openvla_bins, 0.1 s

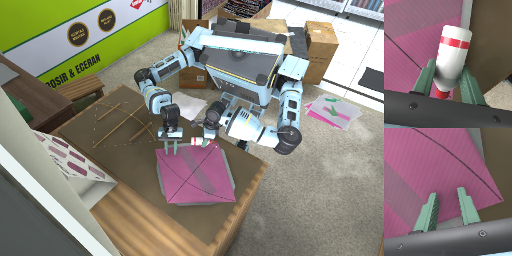R -102 114 1240, -2 89 46, -100 -2 1, 30. L 56 64 1236, -21 64 74, 1 -75 66, 36. Base. Camera 1034, 1 -66 -75

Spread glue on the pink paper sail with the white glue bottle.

128 128 128 128 128 128 70 128 127 127 128 128 128 0 128 128 128
